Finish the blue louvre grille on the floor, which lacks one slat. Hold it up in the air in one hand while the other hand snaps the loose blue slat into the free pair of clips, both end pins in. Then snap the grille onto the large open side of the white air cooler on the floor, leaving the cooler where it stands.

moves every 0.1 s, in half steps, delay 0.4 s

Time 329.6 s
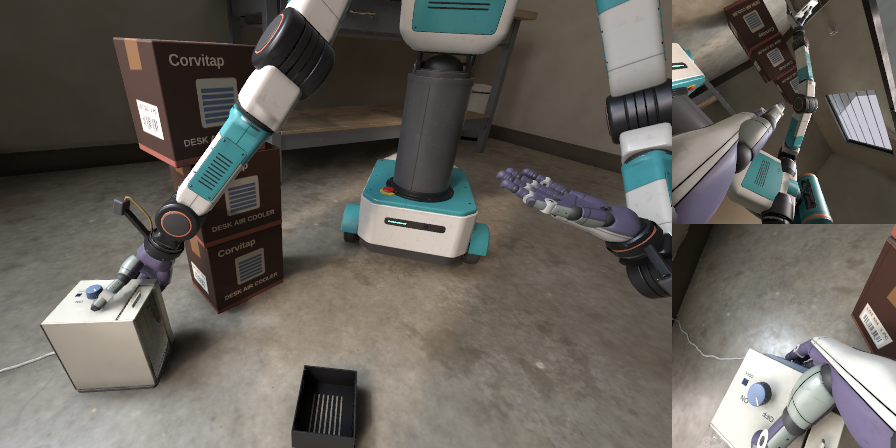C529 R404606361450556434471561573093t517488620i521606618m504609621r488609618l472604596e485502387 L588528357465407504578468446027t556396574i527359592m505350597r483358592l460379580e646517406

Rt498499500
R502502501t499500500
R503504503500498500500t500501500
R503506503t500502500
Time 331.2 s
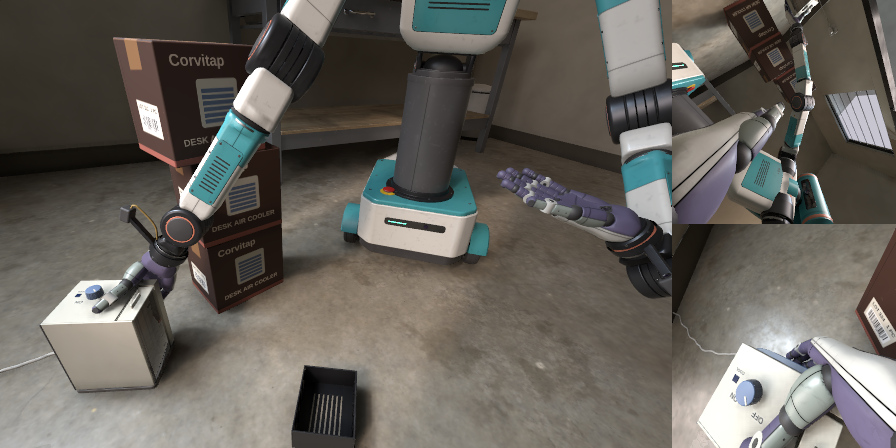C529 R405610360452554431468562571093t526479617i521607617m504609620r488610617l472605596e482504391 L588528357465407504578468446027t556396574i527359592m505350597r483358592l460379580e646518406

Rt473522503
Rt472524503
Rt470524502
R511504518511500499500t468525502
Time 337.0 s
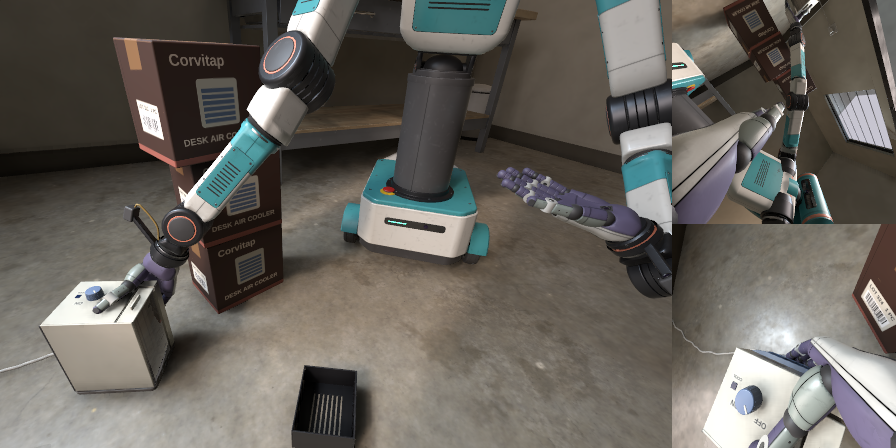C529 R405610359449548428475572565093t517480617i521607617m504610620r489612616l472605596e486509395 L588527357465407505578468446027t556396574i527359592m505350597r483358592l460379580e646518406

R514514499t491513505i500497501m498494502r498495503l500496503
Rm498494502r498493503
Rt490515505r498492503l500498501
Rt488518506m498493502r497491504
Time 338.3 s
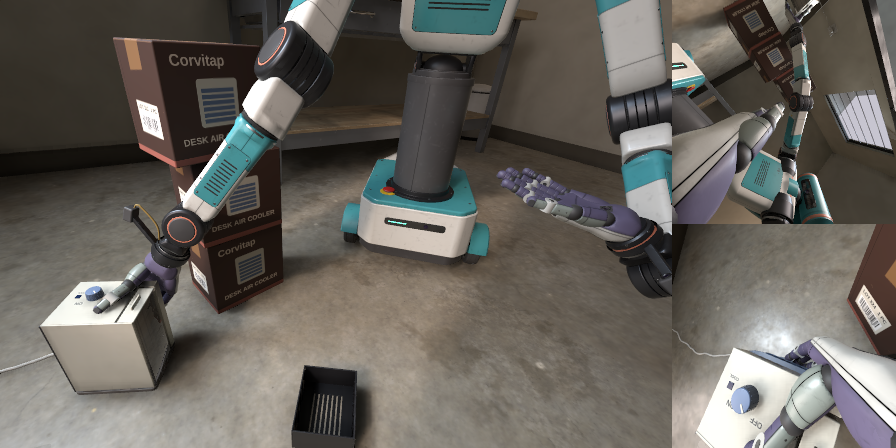C529 R406610360449552431476568569093t520479618i521604619m502606623r486608619l471602598e485506392 L588527357465407505578468446027t556396574i527359592m505350597r483358592l460379580e646518406

R498468509509504508500m501502499e514474469
R496468510506506508500t495510501m501505499r501499500e496462465
R496464505505506507500t499506501r502501500e476446463
R497464500506506505500t507496501m501503499r502502499e468442467
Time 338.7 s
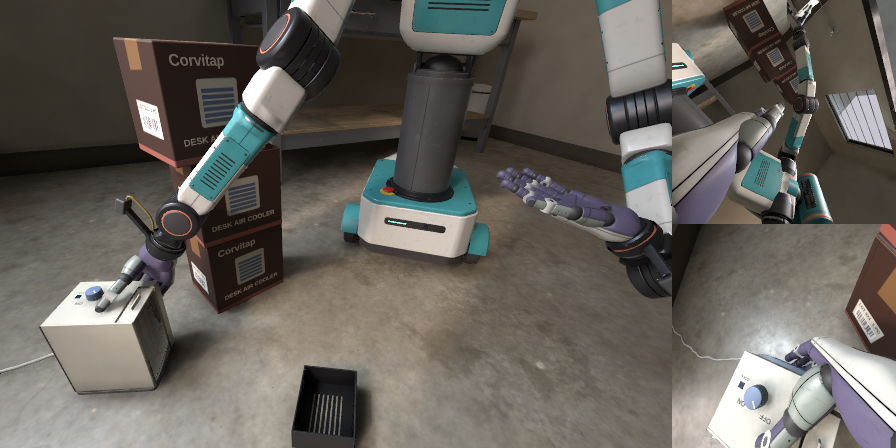C529 R405604361448556436475562574093t507492621i521604619m503599624r486599622l471601599e488501385 L588527357465407504578468446027t556396574i527359592m505350597r483358592l460379580e646518406

R498464496505504504500t511490500m500502500r502502499e480452472
R500468497504504501500t510490500m500501500r500504499e496466478
R501472493503502503500t507493499r500504499e502474483
R501480490502502501500e496480489
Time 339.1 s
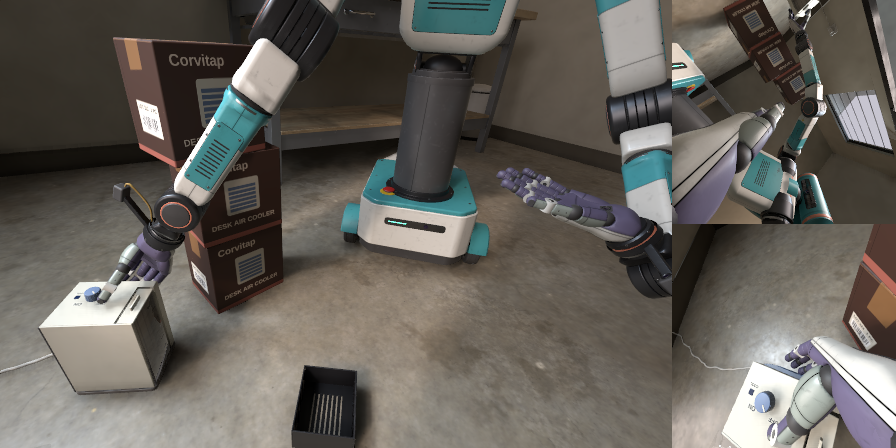C529 R404598362443556440475558577087t503501622i521604619m504604623r487601621l471601599e487494379 L588527357465407504578468446027t556396574i527359592m505350597r483358592l460379580e646518406

R499490489
R498496496r500501500
hold
hold
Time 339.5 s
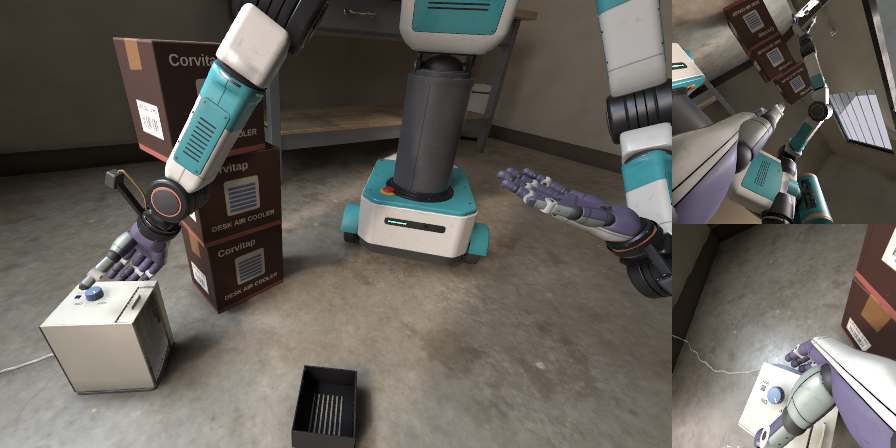C529 R404592360441556443476556580093t514491622i521604619m504605623r488605620l471601599e485486374 L588528357465407504578468446027t556396574i527359592m505350597r483358592l460379580e646517406

hold
hold
hold
R502500501
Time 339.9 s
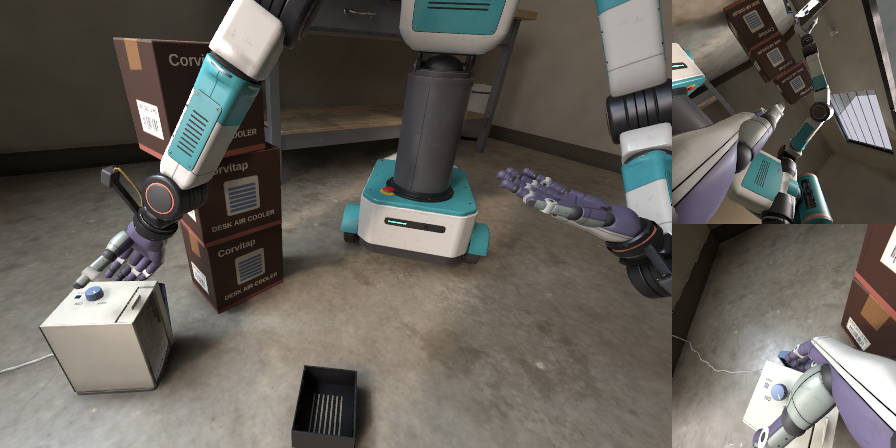C529 R404591359440557443477556580093t515490622i521604619m504605623r488606620l471601599e483484373 L588528357465407504578468446027t556396574i527359592m505350597r483358592l460379580e646517406

hold
hold
R499500502
hold
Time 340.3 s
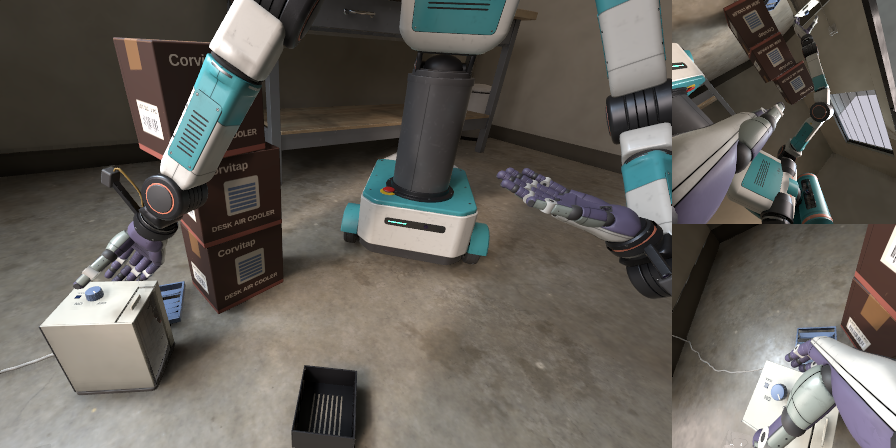C529 R404591359441557443477556580093t515490622i521604619m504605623r488606620l471601599e483484373 L588528357465407504578468446027t556396574i527359592m505350597r483358592l460379580e646517406

Rt503502501r500502499
Rt528517503i501510496m500507499r499504498
Rt553547493i503524487m500522493r498512494l498504498
Rt556575473i505530480m500529487r497521487l494510493
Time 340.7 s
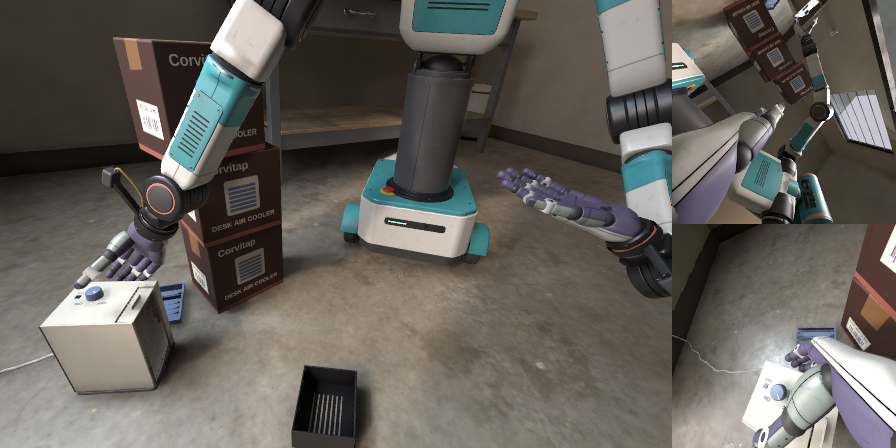C529 R404591360441557443477556580093t515490622i521604619m504605623r488606620l471601599e484484374 L588528357465407504578468446027t556396574i527359592m505350597r483358592l460379580e646517406

Rt525588456i504525479m501533479r496527480l491515487
Rt489574458i503515485m501525480r496524479l491515485
Rt477544473m500513489
Rt486516490m500506494r499506493
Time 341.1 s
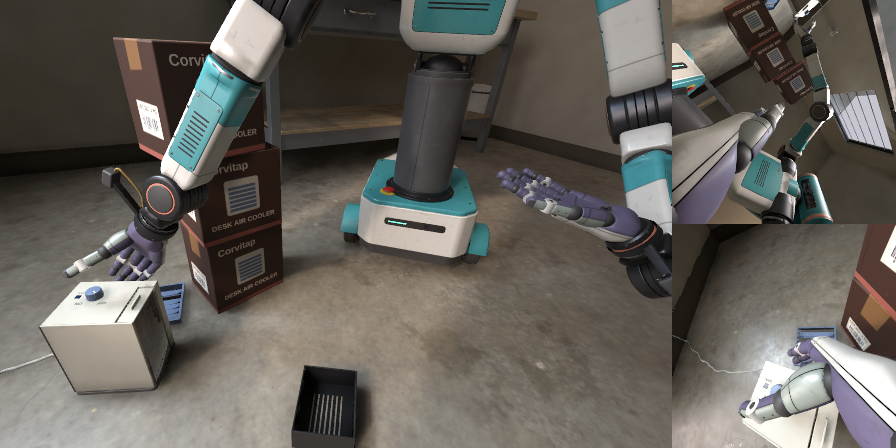C529 R404591360441557443477556580088t556517622i523620611m504619620r487614616l470603597e484484374 L588528357465407504578468446027t556396574i527359592m505350597r483358592l460379580e646517406

Rt491504500l499502497
R503508503499498502500t496501501
R510526504496494505500m500501498
R519540506496490505500t499501499m500500499
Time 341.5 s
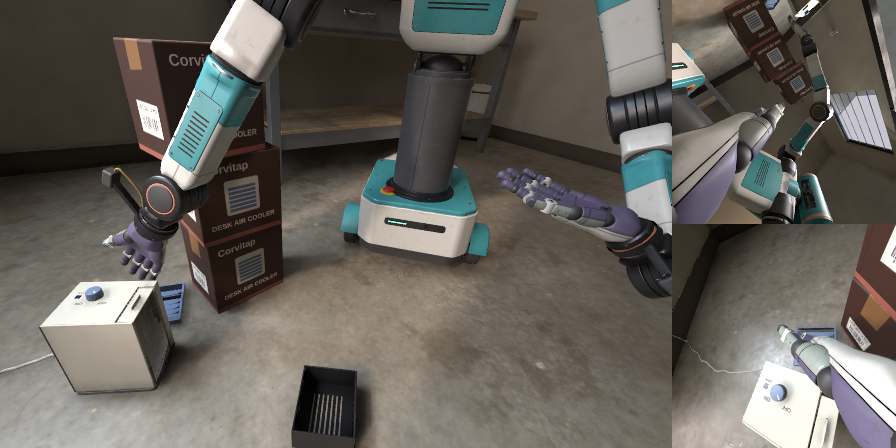C529 R404591360441557443477556580027t561601575i527640593m504648599r482641594l461620582e484484374 L588528357465407504578468446027t556396574i527359592m505350597r483358592l460379580e646518406

R523544504496488505500m500500499
R521544503496488505500m500499500
R522546506496486502500
R522544506496484502500
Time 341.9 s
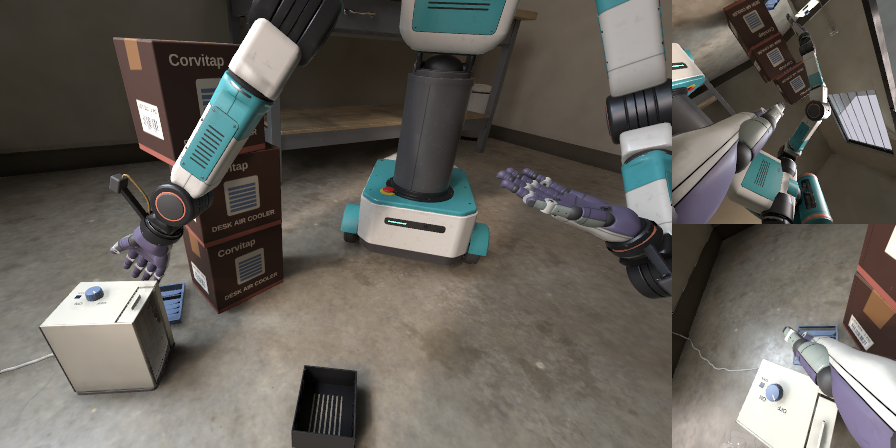C529 R406596360442554439472557578027t556603575i527640593m504650597r482641593l460621580e491493377 L588528357465407504578468446027t556396574i527359592m505350597r483358592l460379580e646518406

R526544504497482500500m500501500
R521540503499482502500
R521538503500480500500
R517532502500482500500
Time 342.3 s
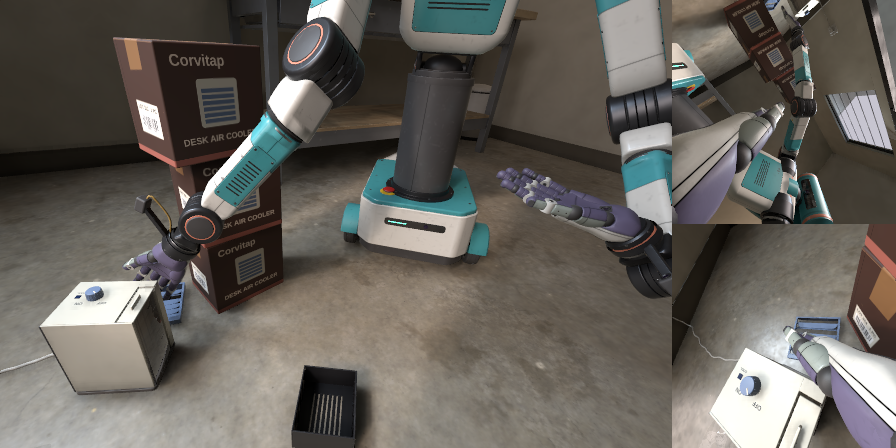C529 R411605361447552433464558573026t556604574i527640593m504649597r482641593l460621580e497505386 L588528357465407504578468446027t556396574i527359592m505350597r483358592l460379580e646517406

R516524503500486500500
R507512501502490501500
R504506501
hold
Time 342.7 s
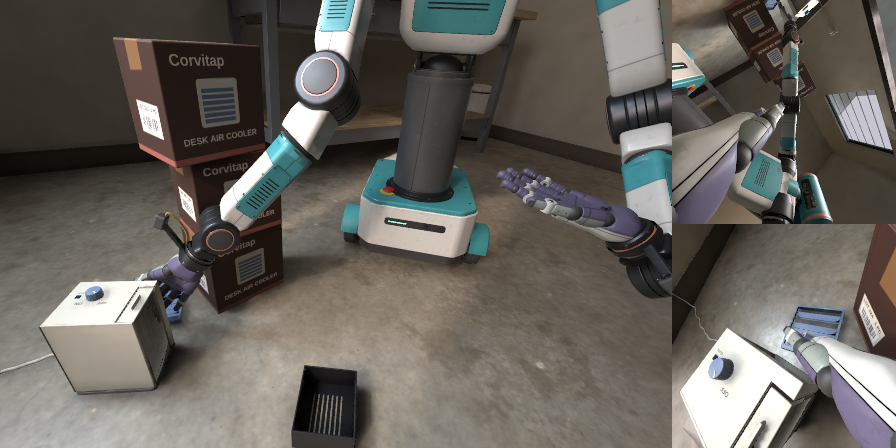C529 R416614361457551426454558567026t556604574i527640593m504650597r482641593l460621580e499515399 L588528357465407504578468446027t556396574i527359592m505350597r483358592l460379580e646517406

hold
hold
hold
R498498499
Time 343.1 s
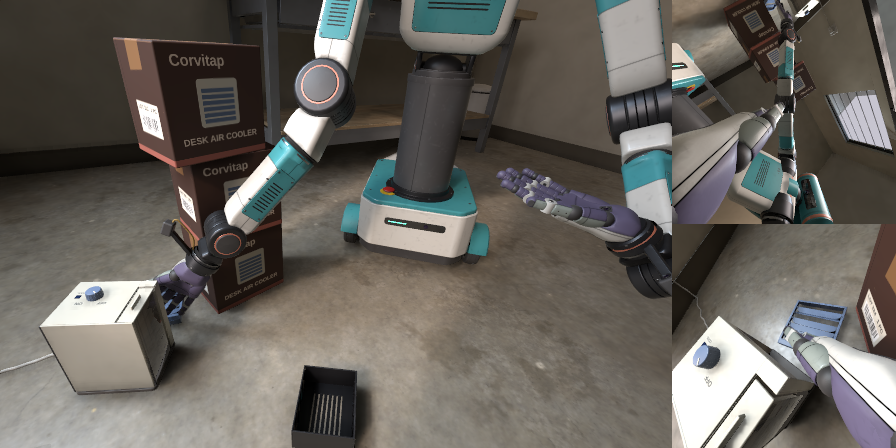C529 R418616361461551424450558565026t556604574i527640593m504650597r482641593l460621580e498518404 L588528357465407504578468446027t556396574i527359592m505350597r483358592l460379580e646517406

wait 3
R498508509502502501500
R498516509
R500514500
R501508498
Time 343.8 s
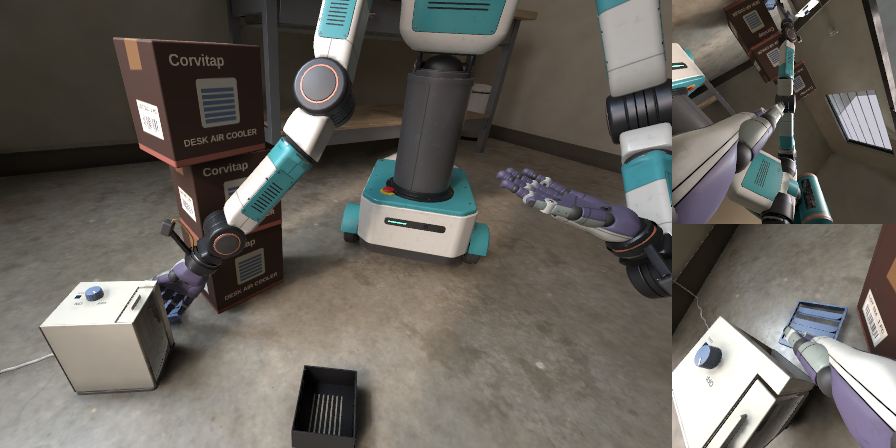C529 R418616361461551424450558565026t556604574i527640593m504650597r482641593l460621580e498517403 L588528357465407504578468446027t556396574i527359592m505350597r483358592l460379580e646518406

R500506500
R500504500
hold
R500500500
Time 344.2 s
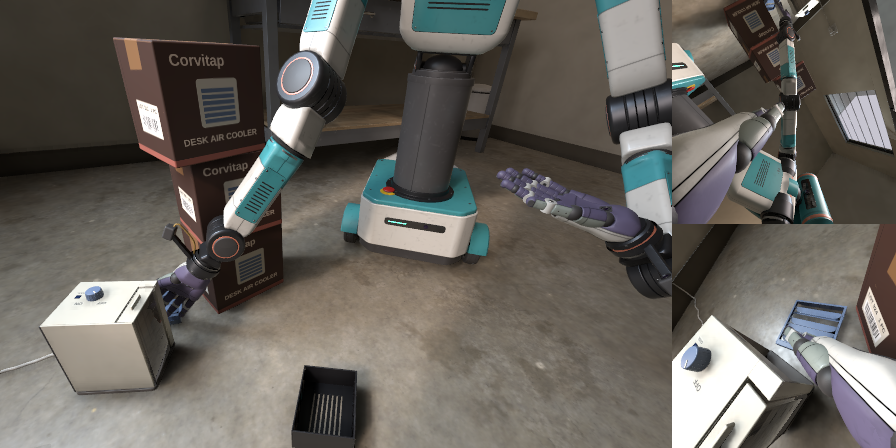C529 R417619362460551424450557565026t556604574i527640593m504650597r482641593l460621580e492515402 L588528357465407504578468446027t556396574i527359592m505350597r483358592l460379580e646518406

R502500501
R503500505
R506500508r499500500
R509500508
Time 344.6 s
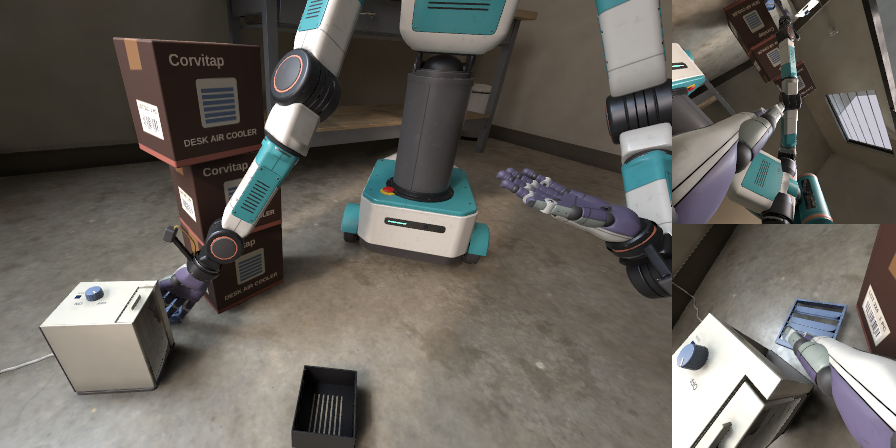C529 R417620362460552425450557566026t556604574i527640593m504650597r483642593l460621580e489515403 L588528357465407504578468446027t556396574i527359592m505350597r483358592l460379580e646518406

R511500509
R509498508500500500500
R508500507
R506500505
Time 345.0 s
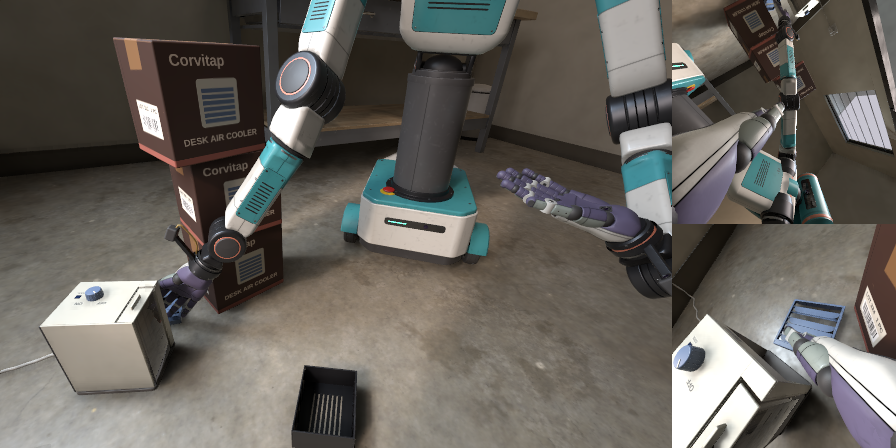C529 R419620364460552425450557566026t556604574i527640593m504650597r483642593l460621580e493516403 L588528357465407504578468446027t556396574i527359592m505350597r483358592l460379580e646518406

R505498504
R505498504
hold
hold
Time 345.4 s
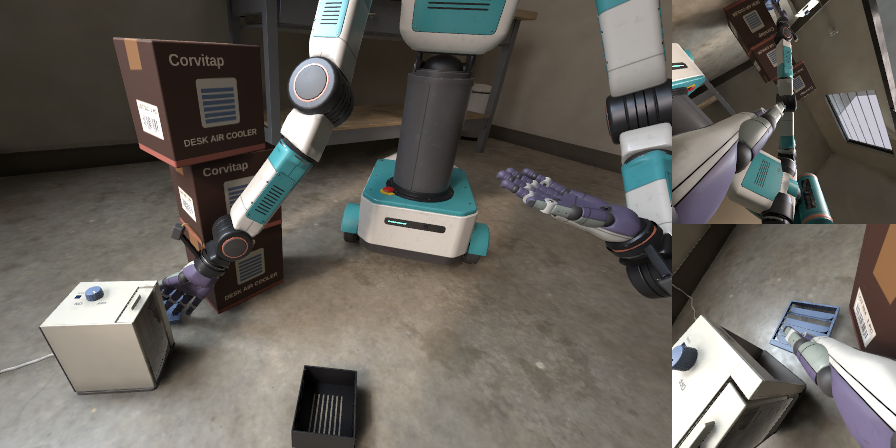C529 R420620365460552425450557566026t556604574i527640593m504650597r482642593l460621580e496517404 L588528357465407504578468446027t556396574i527359592m505350597r483358592l460379580e646518406

hold
R498500499
hold
R499502502
R502504504501502498500
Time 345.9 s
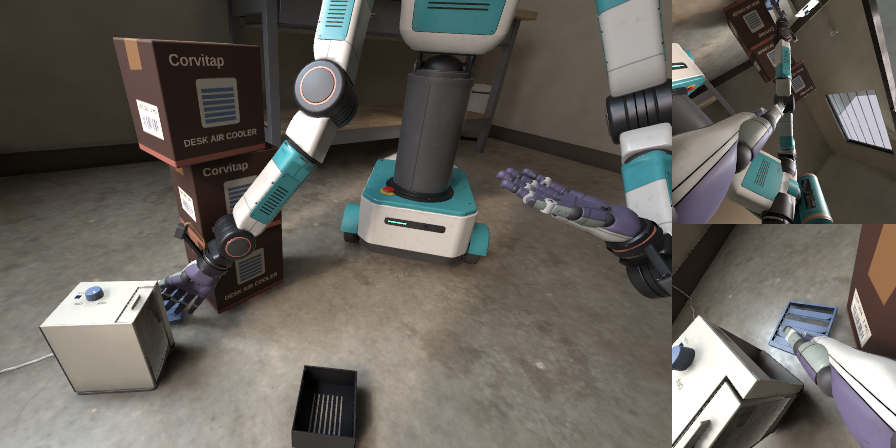C529 R421620366460552425450557566026t556604574i527640593m504650597r482642593l460621580e499518405 L588528357465407504578468446027t556396574i527359592m505350597r483358592l460379580e646518406

R503502505504504498500
R505502504504504498500
R505502504504504498500
R505502504505504497500
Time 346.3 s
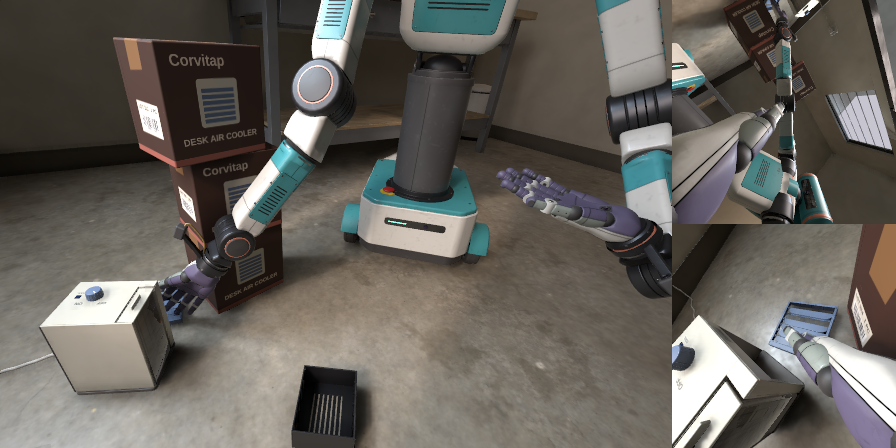C529 R421620366460552425450557566026t556604574i527640593m504650597r482641593l460621580e497518404 L588528357465407504578468446027t556396574i527359592m505350597r483358592l460379580e646518406

R506502502504504498500
R506502502504504498500
hold
hold
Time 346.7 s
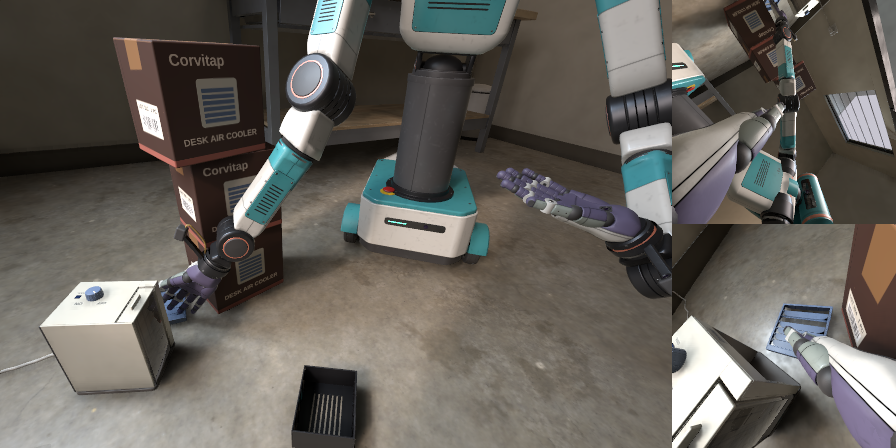C529 R421621367458555427453555569026t556604574i527640593m504650597r482641593l460621580e496516401 L588528357465407504578468446027t556396574i527359592m505350597r483358592l460379580e646518406

hold
hold
hold
R497496500
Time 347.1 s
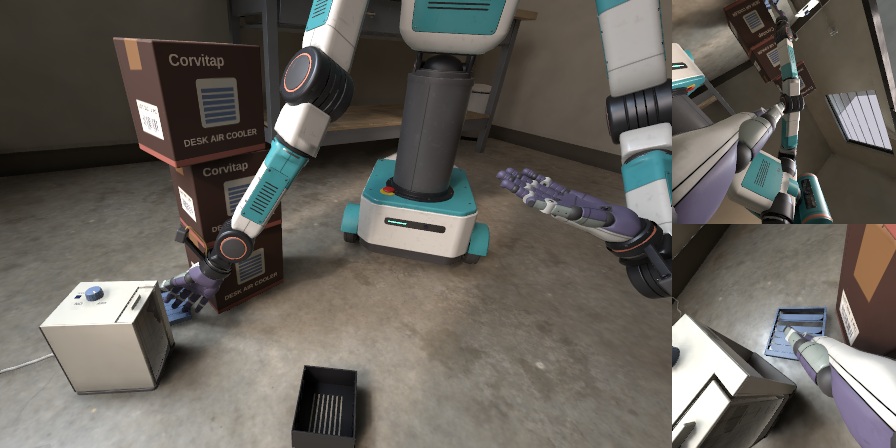C529 R422622367457557430455554571026t556604574i527640593m504650597r482641593l460621580e494514398 L588528357465407504578468446027t556396574i527359592m505350597r483358592l460379580e646518406

R496492502
R496490502498494499500
R502488491498488499500
R507490480500484497500
R510494477498484496500
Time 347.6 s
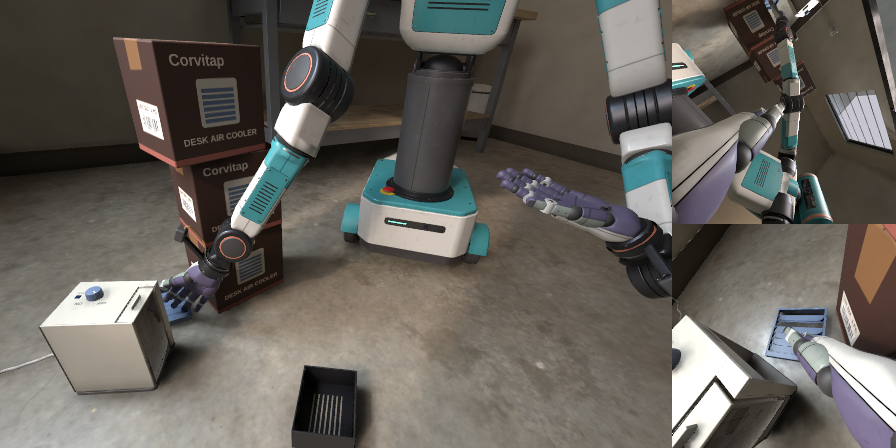C529 R422621367457557430455554571026t556604574i527640593m504650597r482641593l460621580e495514398 L588528357465407504578468446027t556396574i527359592m505350597r483358592l460379580e646518406

R512500484497488497500
R508504491498492499500
R501504496500494500500
R498506499
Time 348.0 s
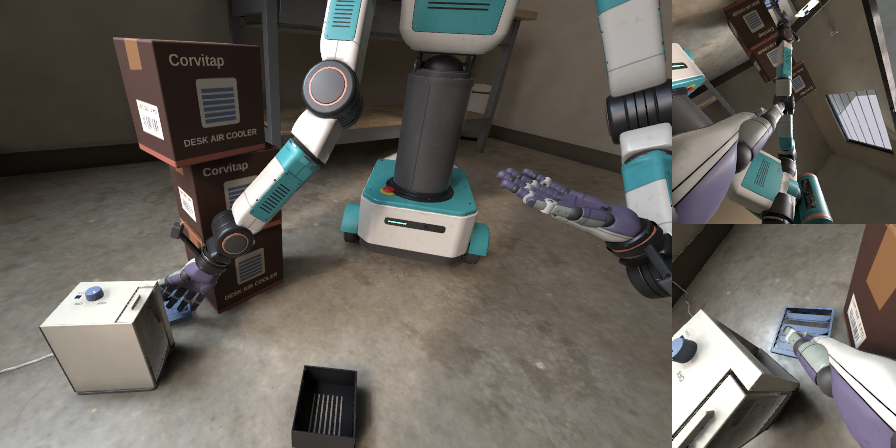C529 R422619365465558426450555567026t556604574i527640593m504650597r482641593l460621580e502518404 L588528357465407504578468446027t556396574i527359592m505350597r483358592l460379580e646518406

R501506498
R501504498497500500500
R503506497494500500500
R503506497494498500500
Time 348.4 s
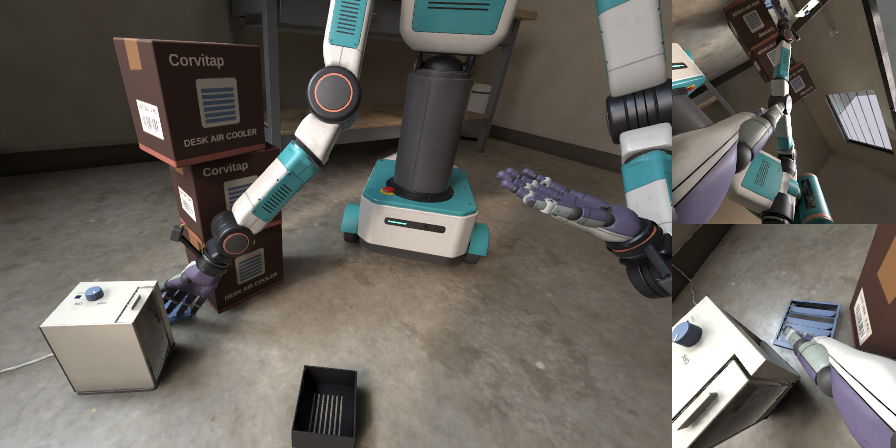C529 R424620363470558424447556564026t556604574i527640593m504650597r482642593l460621580e502520408 L588528357465407504578468446027t556396574i527359592m505350597r483358592l460379580e646518406

R504508495
R504510495493498499500r496498502
Rr496498503
Rr495496505
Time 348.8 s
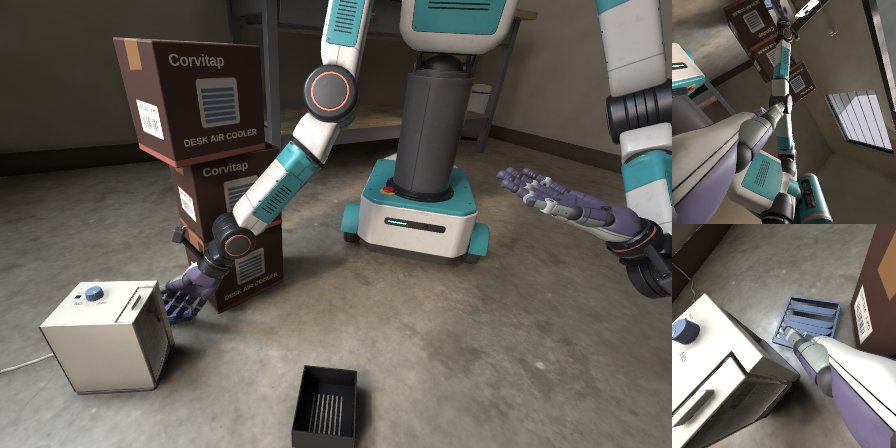C529 R425621363469557424447557563026t556604574i527640593m504650597r485643591l460621580e501520408 L588528357465407504578468446027t556396574i527359592m505350597r483358592l460379580e646517406

hold
Rr494498503
Rr493497504
hold
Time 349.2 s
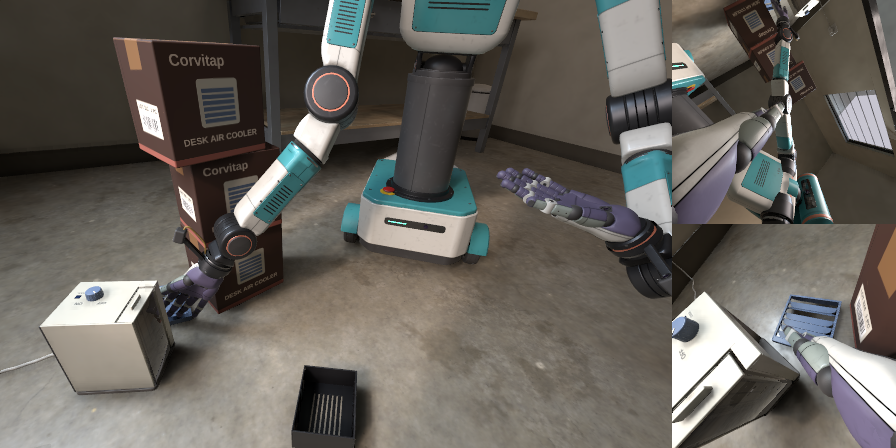C529 R425621363470557423447557563026t556604574i527640593m504650597r487643590l460621580e501520408 L588528357465407504578468446027t556396574i527359592m505350597r483358592l460379580e646517406

R498506496r492495505
R497502500r492495505
R496498502r491495504
R497494500494500498500r492496503
R496492499495504496500r493496503e504508517
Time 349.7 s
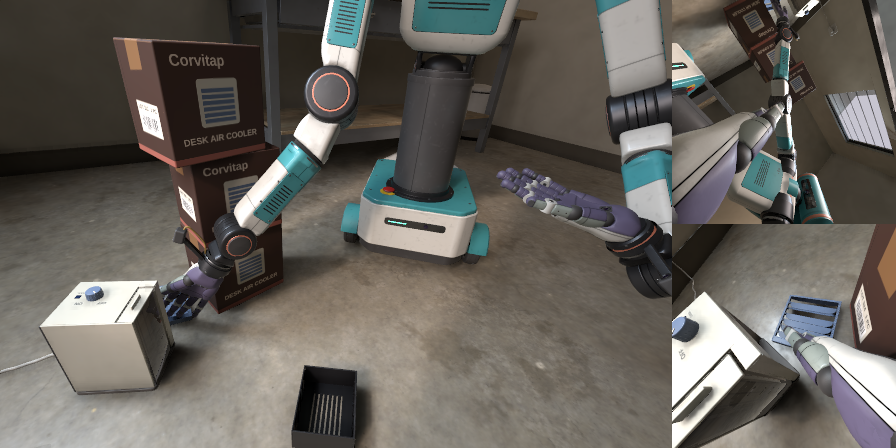C529 R425621363470557423447557563026t556604574i527640593m504650597r486643591l460621580e501520408 L588528357465407504578468446027t556396574i527359592m505350597r483358592l460379580e646518406

R490492494497510495500r496497503e494500500
R483494493498516490500r497498502e483490483
R483496493499518489500r499499502e474486478
R486500495501518490500r501500501e471488485
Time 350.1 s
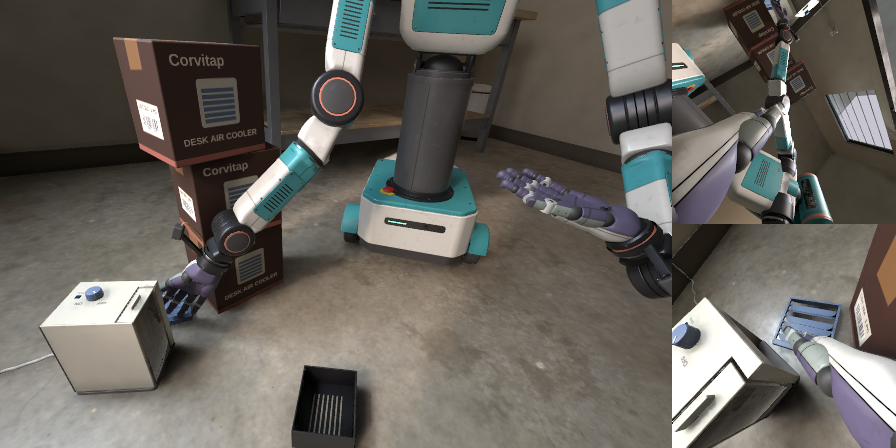C529 R424620364470556423448558563026t556604574i527640593m504650597r479639594l460621580e503522411 L588528357465407504578468446027t556396574i527359592m505350597r483358592l460379580e646518406

R490504496501512493500r502501500e475492492
R496506499r502502497
R500508500r503503497
R503508497r502503497
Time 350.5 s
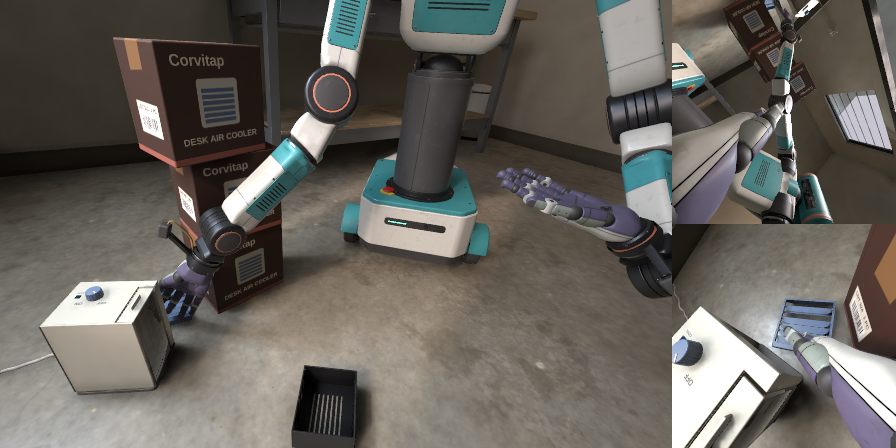C529 R421619362465558427459561568026t556604574i527640593m504650597r476637597l460621580e500520408 L588528357465407504578468446027t556396574i527359592m505350597r483358592l460379580e646517406

R501506498r502504496
R503504497r502503496
R503506497497498500500m500501499r502503497
R504506495
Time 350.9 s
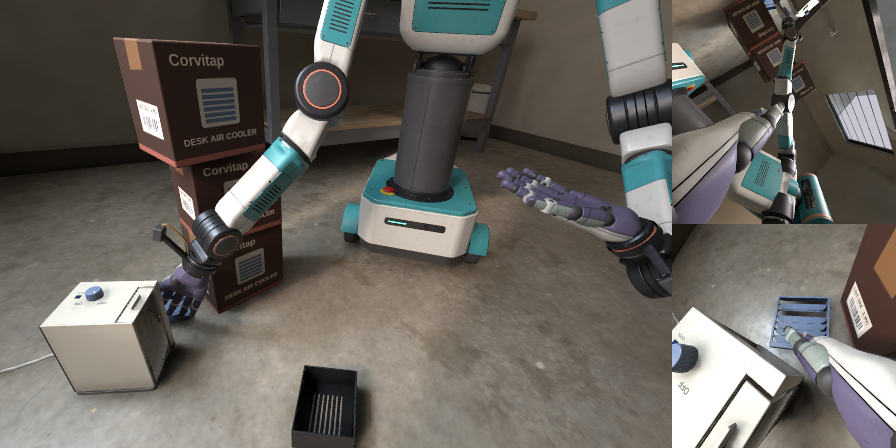C529 R420621362464560428464562570026t556604574i527640593m504650597r480639595l460621580e495519407 L588528357465407504578468446027t556396574i527359592m505350597r483358592l460379580e646518406

R505506497494498500500m499500499
R508504494492498501500m497500500
R508506494492498501500
R509506492492498501500r500499501
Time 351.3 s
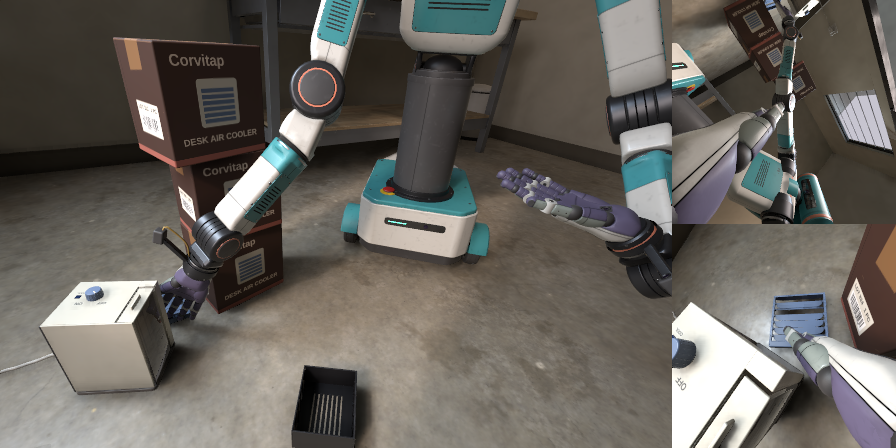C529 R420621361464559428463562569027t556604574i527640593m506651595r483642592l460621580e494518407 L588528357465407504578468446027t556396574i527359592m505350597r483358592l460379580e646518406

R512506492490498499500m494497503
R515504492489496501500m494496505
R515504492487494502500
R514502491486494501500m492493508
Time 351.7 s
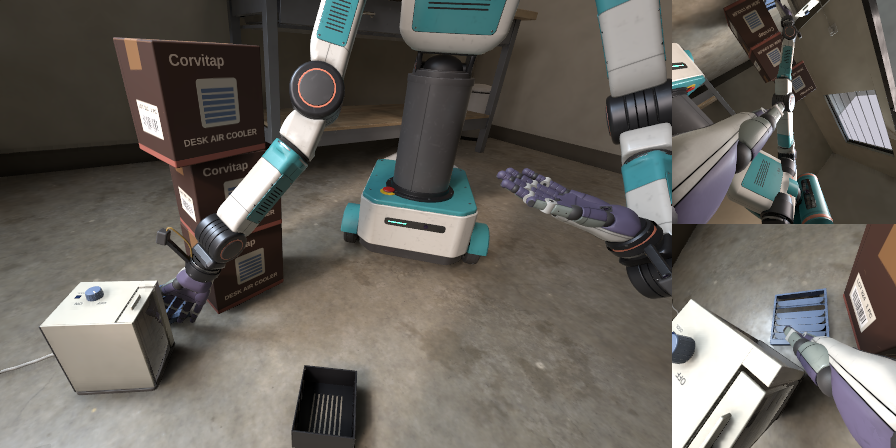C529 R421621360464557426462563567028t556604574i527640593m509654592r483643591l460621580e494519408 L588528357465407504578468446027t556396574i527359592m505350597r483358592l460379580e646518406

R511504494489494501500m492494508
R511504494490496499500m491493508
R509504492
R507506492493498499500m490494507
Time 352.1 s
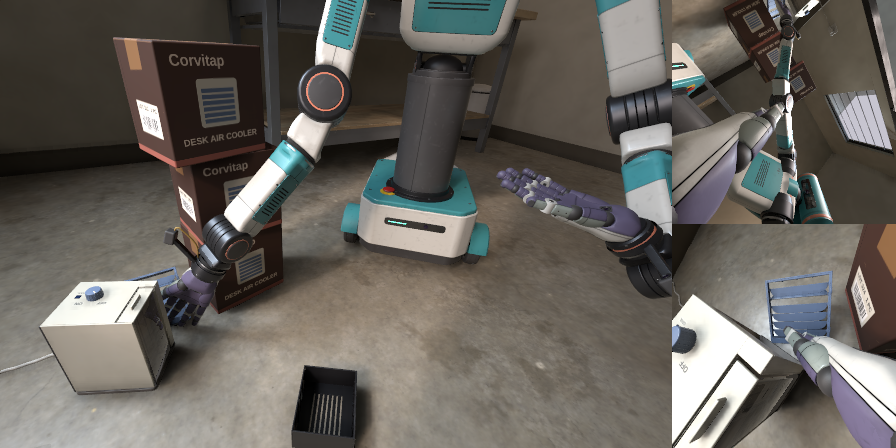C529 R424621359465552422458566563027t556604574i527640593m508652594r483642592l460621580e497520409 L588528357465407504578468446027t556396574i527359592m505350597r483358592l460379580e646518406

Rm490494506
Rm489494507
R507508492
Rm489493507
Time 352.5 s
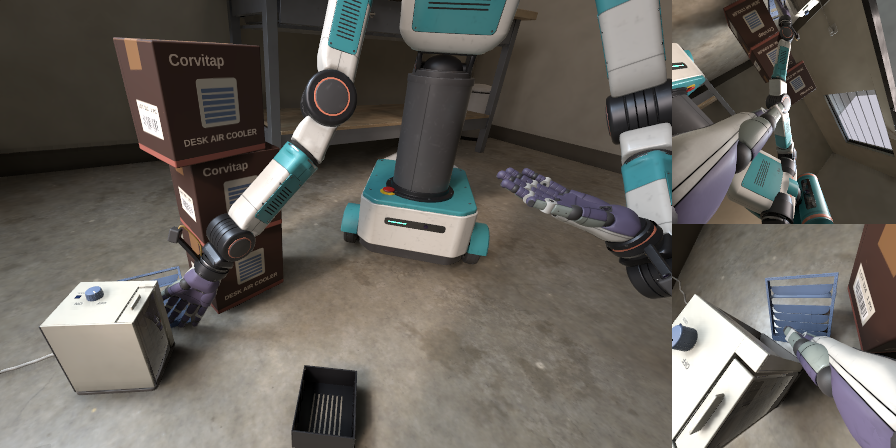C529 R425620359466550421456567561027t556604574i527640593m508651595r483642592l460621580e499521412 L588528357465407504578468446027t556396574i527359592m505350597r483358592l460379580e646518406

Rm489493507
R508508491m489492507
R511508491491498498500m489492508
R512506489489496498500
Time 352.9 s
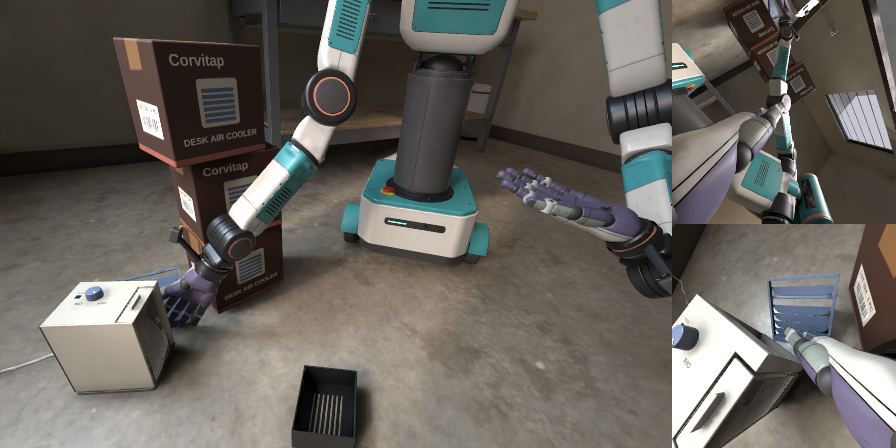C529 R424620359466550421456566561026t556604574i527640593m506651596r483642592l460621580e499521412 L588528357465407504578468446027t556396574i527359592m505350597r483358592l460379580e646518406

R512508489489496498500m489492508
R511508491489496498500
R512508489489496498500
R511508491489496498500m489492508
hold
